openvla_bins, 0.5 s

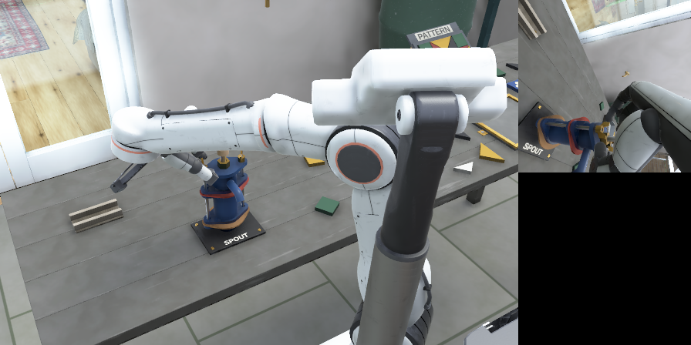R -110 -15 1206, 62 45 65, -33 -60 73, 29, tips 23 31 157, 23 100 159, 9 63 92, -14 60 81, -31 58 74. Base. Camera 944, 0 -78 -62

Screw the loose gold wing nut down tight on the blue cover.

127 122 134 91 124 159 91 129 122 138 128 137 139 128 127 134 128 126 134 129 125 134 128 128 128
